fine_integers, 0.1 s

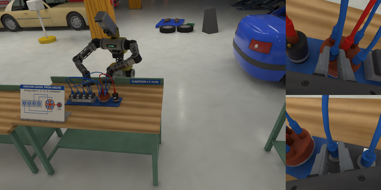R 624 -14 112, 68 52 -52, 61 -79 1, 18. L 568 136 124, 82 14 -55, 17 -99 0, 16. Base. Camera 1846 969 1013, -78 -29 -55, -31 95 -6
62388,-1391,11185,-23649,-8098,-13352,1836,56773,13648,12379,-26875,-2253,-14486,1553,0,0,0

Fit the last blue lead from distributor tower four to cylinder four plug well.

62541,-1229,9324,-23935,-8126,-12872,0,57004,13603,10801,-27082,-2218,-14209,0,8,6,1
